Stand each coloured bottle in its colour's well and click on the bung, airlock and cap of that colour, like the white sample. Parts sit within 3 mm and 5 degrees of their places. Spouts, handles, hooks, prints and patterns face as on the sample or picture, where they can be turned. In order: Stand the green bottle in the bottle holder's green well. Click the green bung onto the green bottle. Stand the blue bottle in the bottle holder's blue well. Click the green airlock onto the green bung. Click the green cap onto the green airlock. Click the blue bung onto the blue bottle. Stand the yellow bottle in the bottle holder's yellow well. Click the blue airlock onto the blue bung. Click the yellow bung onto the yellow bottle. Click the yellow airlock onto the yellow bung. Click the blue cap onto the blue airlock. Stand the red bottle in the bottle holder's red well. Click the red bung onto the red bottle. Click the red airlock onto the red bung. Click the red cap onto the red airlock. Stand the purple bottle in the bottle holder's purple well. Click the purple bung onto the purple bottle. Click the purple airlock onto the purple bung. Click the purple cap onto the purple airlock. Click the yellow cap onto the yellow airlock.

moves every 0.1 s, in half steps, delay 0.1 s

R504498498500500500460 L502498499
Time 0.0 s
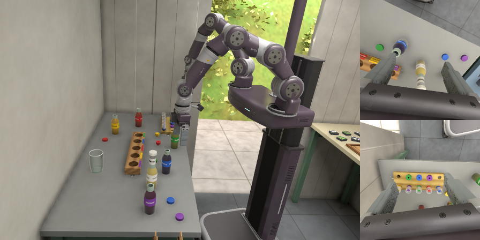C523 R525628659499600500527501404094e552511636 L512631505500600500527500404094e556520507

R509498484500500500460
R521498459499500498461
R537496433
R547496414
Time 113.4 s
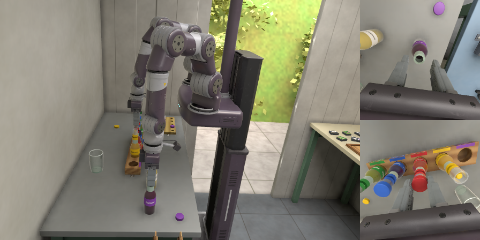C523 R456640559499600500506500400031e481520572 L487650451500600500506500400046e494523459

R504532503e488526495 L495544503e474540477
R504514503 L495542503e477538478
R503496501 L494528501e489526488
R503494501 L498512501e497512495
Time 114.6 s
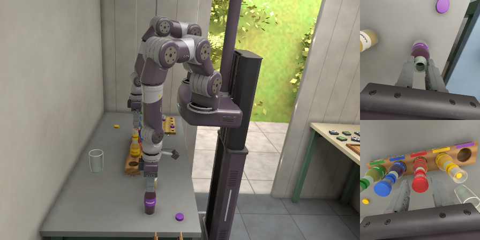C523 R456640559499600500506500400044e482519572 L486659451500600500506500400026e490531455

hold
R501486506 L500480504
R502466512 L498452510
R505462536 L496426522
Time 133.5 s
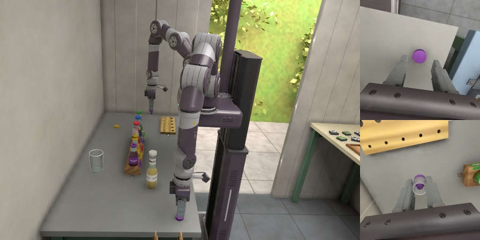C523 R463650644500600500506500400025e473525637 L516677444500600499506499400050e518550453

R437454420
R440454416
R445452414
R452452410
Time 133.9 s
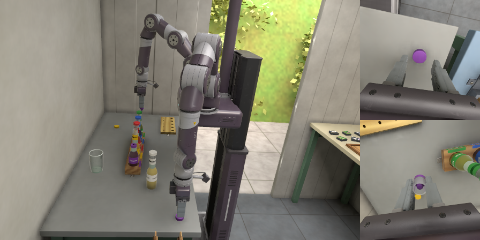C523 R450640626500600500506500400025e469516619 L516677444500600499506499400050e518550453

R458454407
R463458404
R467464400
R476472395
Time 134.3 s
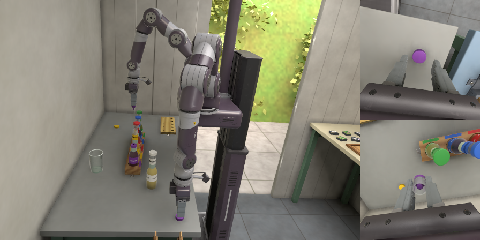C523 R442631605500600500506500400025e470510602 L516677444500600499506499400050e518550453

R484478393500500500500
R492480391
R500480389
R509480389
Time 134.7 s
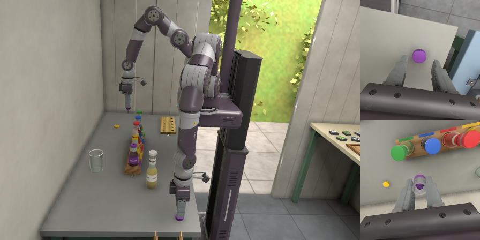C523 R440626582500600501506501400025e472508586 L516677444500600499506499400050e518550453

R515482392
R523484393
R527488393
R531494393
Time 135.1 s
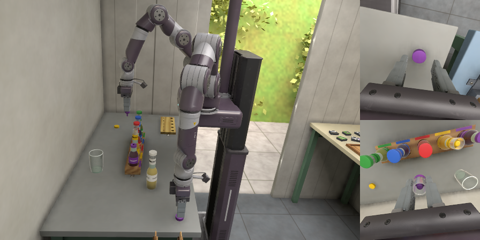C523 R444623558500600500506500400025e477507573 L516677444500600500506499400050e518550453

R535500395
R538506396
R541510397
R540524404
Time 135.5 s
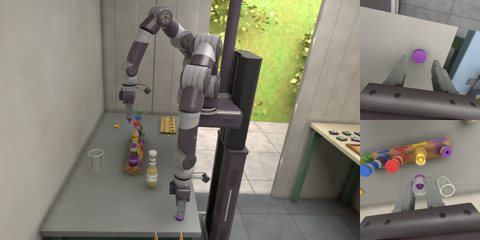C523 R452624535500600500506500400025e482510559 L516677444500600500506500400050e519550453

R538542414
R531544434498500501500
R520534457
R509518479
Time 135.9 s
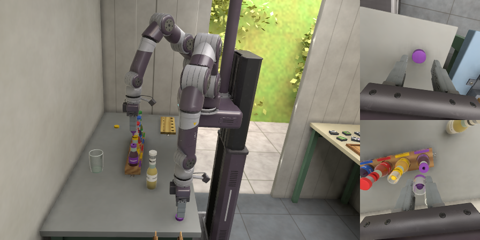C523 R459632521500600500506500400025e484517548 L516677443500600500506500400050e519550453

R503506494
hold
hold
hold
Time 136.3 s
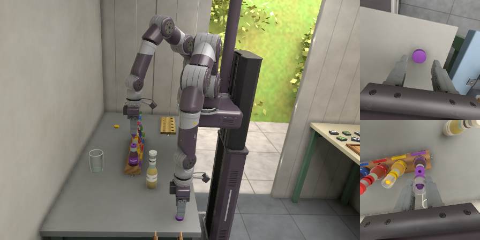C523 R459633520500600500506500400025e484518548 L516677444500600500506500400050e519550453

hold
hold
R502498504
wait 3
R502520504
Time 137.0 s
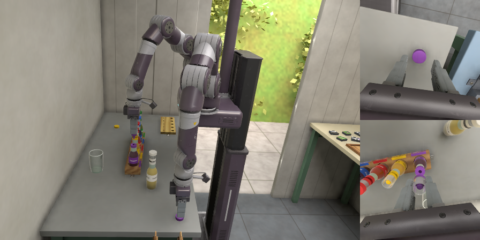C523 R459633520500600500506500400025e484518548 L516677444500600500506500400050e519550453

R502540504
R499542503
R501534502
R502530504
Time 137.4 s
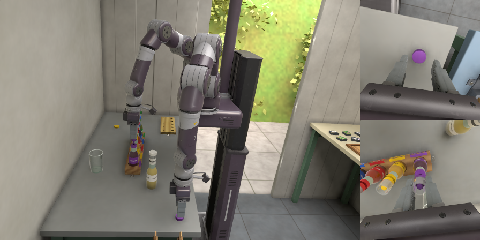C523 R459641520500600500506500400025e482524545 L516677444500600500506500400050e519550453

R501528502
R501528502
R504530503 L501502502
R504532503 L501522502
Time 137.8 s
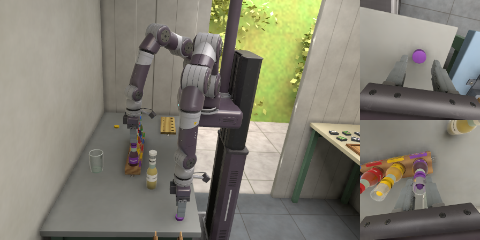C523 R459644520500600499506499400025e480527544 L516677444500600499506499400050e518550453

R505530504 L499542503
R503512505 L498540501
R503496505 L498526501500500500500
R502492504 L499510503
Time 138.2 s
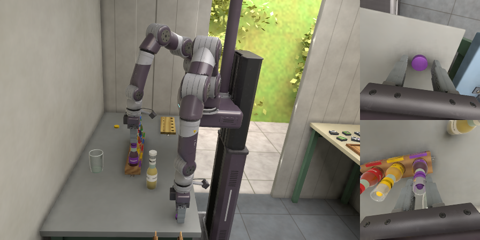C523 R459644520500600499506499400025e481526544 L516685444500600500506500400050e519558453

hold
hold
hold
hold
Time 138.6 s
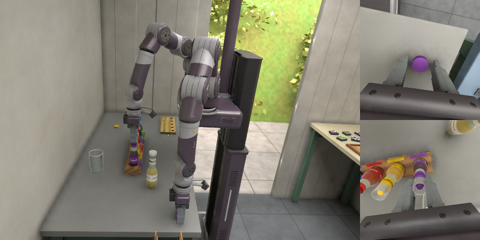C523 R459644520500600499506499400025e481526544 L516685444500600500506500400050e519558453

R501496502500500500525 L500498500500500500460
L501498502500500500460
L502498504500500500460
R504500503
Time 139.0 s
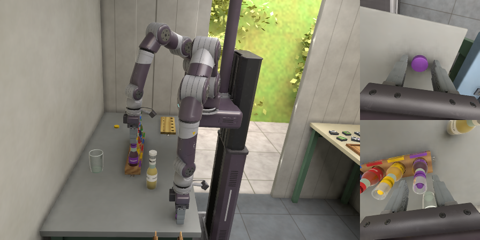C523 R459643520500600499506499400050e481525544 L516685444500600500506500400050e519558453

hold
L501500502500500500490
R501498502 L501498502500500500490
R499482503 L497482504500500500490
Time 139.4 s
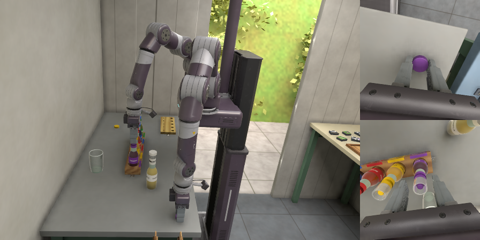C523 R459643520500600500506500400050e481526544 L516685444500600500506500400032e519558453

R498458505 L489460506
R495450521 L471442518
R488456541 L451432531
R476468565 L438428537
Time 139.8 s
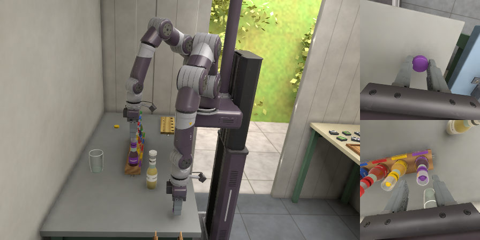C523 R457634524500600499506499400050e482518550 L510674447501600499506499400031e513547457

R466480586 L433428540501500502500
R463488597 L432428543
R463492601 L435428544
R463496601 L438430546
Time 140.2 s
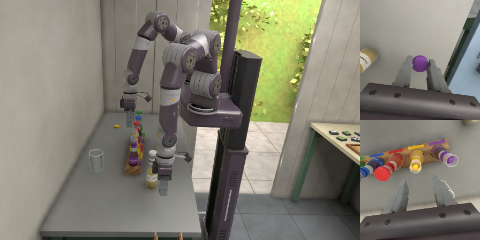C523 R449631543500600499506499400050e477514562 L495658455500600499506499400031e502532464

R463504601502500499500 L440430550
R465516600 L443428551
R466530597 L447428553
R467536592 L452438555
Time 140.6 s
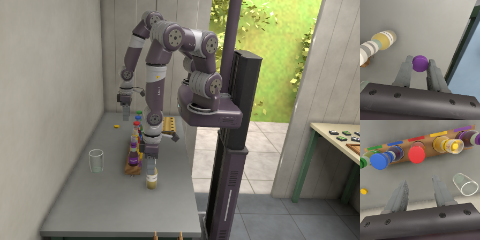C523 R441635564500600499506499400050e469516575 L482642465500600499506499400031e491516472

R470538584 L457448556
R471538581501500502500e482520525 L459462563e454462545
R469540587 L457478577
R465542593 L456490589
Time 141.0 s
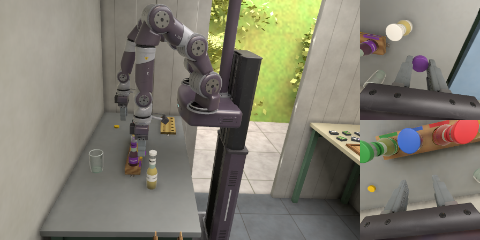C523 R434643582500600499506499400050e462523586 L471633478500600500506500400031e482507483

R465544596500500500500 L461496598
R466542595e467544565 L466494602e489502544
R465542593 L471494604e498502582
R466544590501500502500 L472492605
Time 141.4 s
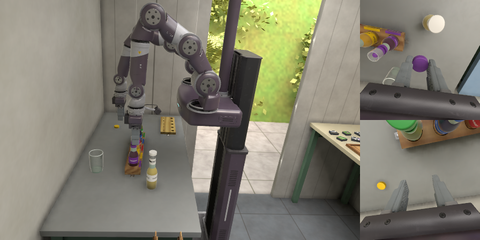C523 R426652602501600499506499400050e455533601 L463633499500600500506500400031e479507500

R466548590 L476490601500500500500
R468550589 L482492591
R467554588 L489496569
R467556583 L494498544
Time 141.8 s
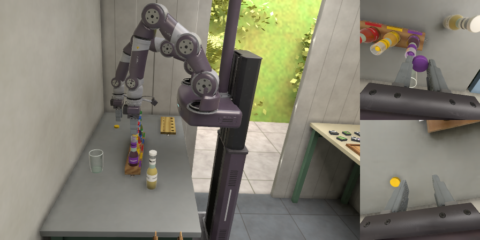C523 R419663622501600499506498400050e453547614 L459631518500600499506499400031e480507513

R470556579 L499498519
R473548573
R480536556
R486524534
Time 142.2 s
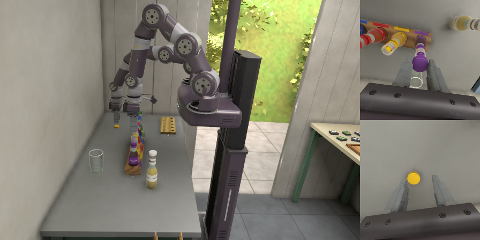C523 R413673637501600499506499400050e453562623 L459631521500600500506500400031e481507515

R494510514 L502500499
hold
hold
hold
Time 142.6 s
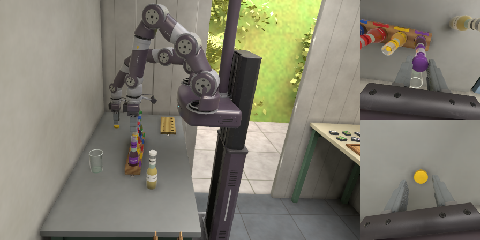C523 R412675639500600499506499400050e453565624 L459631521500600500506500400031e480508515

R502498499
L503498496
R503498496
L503500496
hold
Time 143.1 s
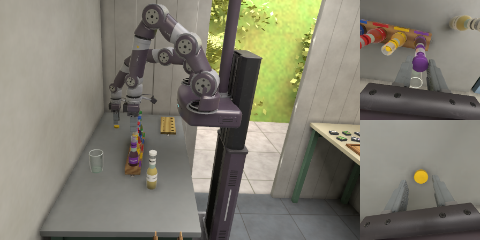C523 R412675639500600499506499400050e453564623 L459631521500600500506500400031e480508515

hold
L503520496
L503538496
L502538499
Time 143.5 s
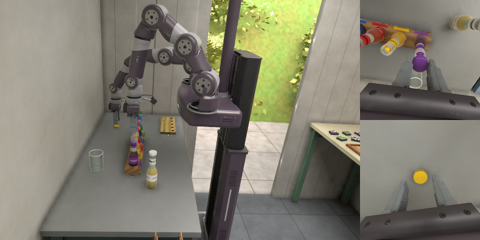C523 R412675639500600499506499400050e453564623 L459634521500600500506500400031e477511515

L502526499
L504518498
L504512498
L504508498
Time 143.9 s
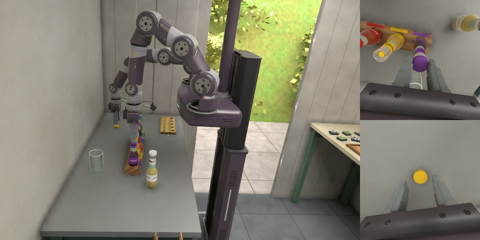C523 R412675639500600499506499400050e453564623 L459640521500600500506500400031e474515516

hold
hold
hold
L501508497
L501518497
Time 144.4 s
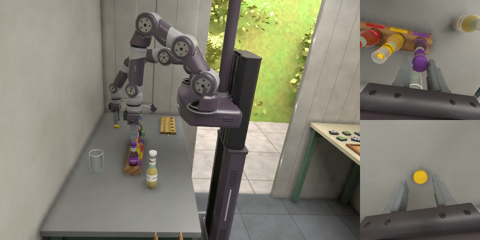C523 R412675639500600499506499400050e453564623 L459641521500600500506500400031e474515516

L502528499
R499502498 L503534496
R498522496 L503536496
R498542496 L504532498
